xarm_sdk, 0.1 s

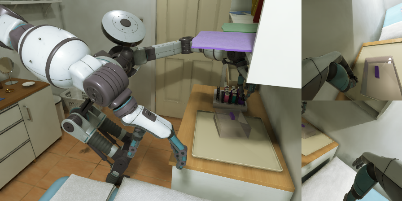R 472 -685 289, 0 0 -100, 100 0 0, 119, tips 21 -14 152, 30 130 154, 6 130 155. L 869 28 185, 2 -2 -100, -66 75 -3, 0, tips 21 -45 153, 25 -72 155, 9 -55 79. Base. Camera 551 -1133 701, -18 87 -45, 98 20 0
right.set_servo_cartesian([472.2, -684.7, 289.3, 179.9, -0.1, 90.0])
right.set_gripper_position(850)
right.move_thumb(21.3, -13.5, 151.9)
right.move_index(30.0, 129.6, 153.6)
right.move_middle(5.7, 130.3, 154.5)
left.set_servo_cartesian([868.8, 27.6, 185.4, -178.3, -0.2, -138.4])
left.set_gripper_position(0)
left.move_thumb(21.5, -44.6, 152.8)
left.move_index(24.7, -72.3, 154.6)
left.move_middle(8.9, -54.9, 78.8)
base.move(0.0, 0.0, 0.0)

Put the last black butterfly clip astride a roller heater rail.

right.set_servo_cartesian([472.1, -684.5, 289.7, 179.9, 0.1, 89.9])
left.set_servo_cartesian([841.5, 73.2, 196.2, -178.0, -0.7, -128.4])
left.move_thumb(22.6, -55.1, 149.8)
left.move_index(26.1, -62.3, 151.5)
left.move_middle(8.9, -54.9, 78.6)
base.move(0.0, 0.2, 0.0)
